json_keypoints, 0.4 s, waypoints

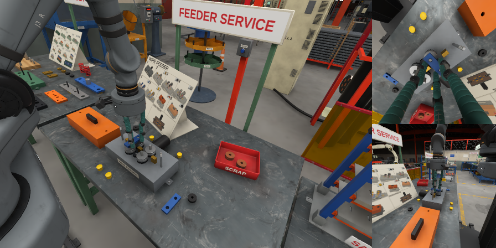R 423 176 929, 1 0 -100, -12 99 0, 35. Base. Camera 178 -286 1385, 60 53 -60, 70 -71 7
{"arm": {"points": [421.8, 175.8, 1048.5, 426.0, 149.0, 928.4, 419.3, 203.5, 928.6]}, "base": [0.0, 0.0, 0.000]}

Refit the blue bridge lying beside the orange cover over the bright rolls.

{"arm": {"points": [421.6, 175.7, 1039.0, 425.2, 154.3, 918.9, 419.8, 198.2, 919.0]}, "base": [0.0, -0.1, 0.000]}
